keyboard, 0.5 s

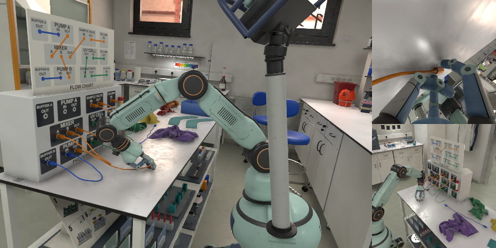R -126 449 942, 56 73 39, 60 -68 42, 36, tips 0 29 102, 21 12 147, -22 12 147. Base. Camera 455, 2 25 97, 100 -8 0

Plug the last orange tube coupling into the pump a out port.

> x31 index -21 -12 -17 middle 22 -13 -16
